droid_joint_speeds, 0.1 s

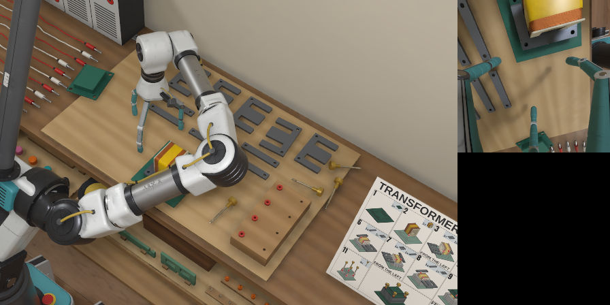R joints 150 41 -107 105 -59 94 102, 525 -117 871, -8 -2 -100, -73 68 5, 146, tips 0 -80 199, 69 39 199, -69 40 199. Torso joints 83. Base. Camera -334 -905 2343, 51 31 -80, 59 -80 6

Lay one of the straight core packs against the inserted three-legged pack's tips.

[-0.15, -0.32, -0.12, -0.55, 0.08, -0.01, 0.41, 0.15, 0.000, 0.000, 0.000, 0.000, 0.000, 0.000, 0.000, 0.000, 0.000, 0.000, 0.000, 0.000, 0.00]
